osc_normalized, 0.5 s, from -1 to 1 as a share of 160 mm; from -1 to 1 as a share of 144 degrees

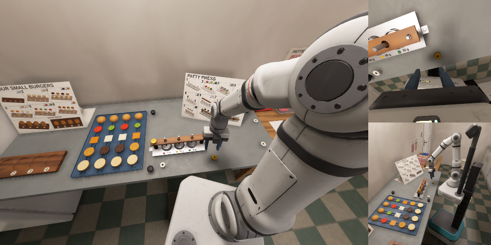R 311 104 120, -21 -3 -98, 18 -98 -1, 48. Base. Head 15 52. Camera -4 168 685, 60 16 -78, 25 -97 0

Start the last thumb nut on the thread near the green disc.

[0.018, -0.158, -0.356, -0.003, 0.007, 0.059, 0.13, 0.000, 0.000, 0.000, 0.000, 0.000]
